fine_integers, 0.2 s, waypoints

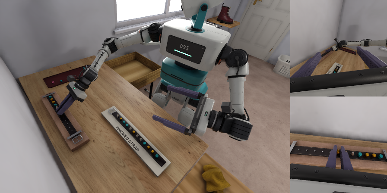R 687 -393 55, 76 -18 -62, -23 -97 0, 13. L 489 99 303, 16 -98 -7, -93 -17 33, 128. Base. Camera 862 252 692, -62 -39 -68, -60 80 8
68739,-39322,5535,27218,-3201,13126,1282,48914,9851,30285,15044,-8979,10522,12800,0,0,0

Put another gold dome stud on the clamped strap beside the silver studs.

68739,-39299,5016,27217,-3193,13133,0,48916,9873,30302,15044,-8980,10522,12800,0,1,-3
